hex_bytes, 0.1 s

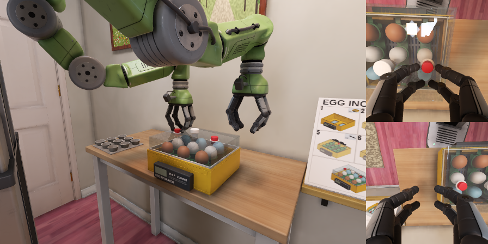R 188 128 530, 0 100 0, -79 0 61, 30, tips 18 -23 146, 18 23 147, -18 23 147, -18 -23 147. L -10 176 702, 0 100 0, -79 0 61, 29, tips 18 23 146, 18 -22 146, -18 -11 143, -18 11 143. Base. Camera 320, 0 21 98, 100 0 0

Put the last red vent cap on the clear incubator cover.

800800800800800800C2B8008008008008008008008008008008008008007FF7BF800800800C688008008008008008008007E4806800818807800800800
